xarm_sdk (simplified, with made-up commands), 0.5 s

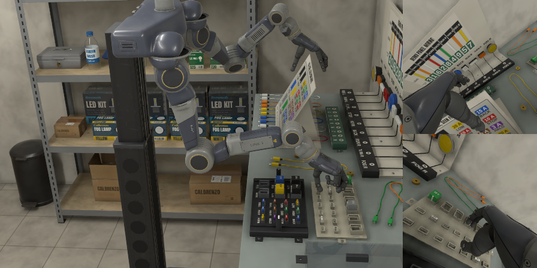R 566 -169 77, 5 0 -100, 100 0 5, 41, tips 15 19 124, 24 75 126, 7 74 125, -10 41 64, -22 39 58. L 510 302 323, 0 0 -100, -100 0 0, 96, tips 15 12 123, 21 -106 124, 4 -106 125, -13 -107 122, -28 -104 102. Base. Camera 406 -1758 1035, -14 89 -43, 99 13 -5
right.set_servo_cartesian([565.6, -168.6, 76.9, 177.1, -0.1, 90.2])
right.set_gripper_position(359)
right.move_thumb(15.2, 18.9, 124.4)
right.move_index(23.5, 74.5, 125.6)
right.move_middle(6.5, 74.5, 125.0)
right.move_ring(-9.7, 40.8, 63.7)
right.move_little(-21.6, 39.5, 57.8)
left.set_servo_cartesian([509.8, 302.0, 322.8, 179.9, -0.1, -90.0])
left.set_gripper_position(850)
left.move_thumb(15.1, 12.0, 123.1)
left.move_index(21.1, -105.7, 124.2)
left.move_middle(4.0, -106.2, 125.3)
left.move_ring(-12.5, -106.9, 121.5)
left.move_little(-28.1, -104.4, 102.2)
base.move(0.0, 0.0, 0.0)

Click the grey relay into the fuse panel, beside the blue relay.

right.set_servo_cartesian([636.5, -190.9, 49.2, 176.7, -0.1, 90.3])
right.move_thumb(15.2, 19.0, 124.4)
right.move_index(23.6, 74.6, 125.6)
right.move_middle(6.6, 74.5, 125.0)
right.move_ring(-9.7, 39.9, 65.6)
right.move_little(-21.6, 39.6, 59.3)
left.set_servo_cartesian([510.2, 302.1, 322.3, 179.9, 0.0, -90.0])
base.move(0.1, 0.0, 0.0)
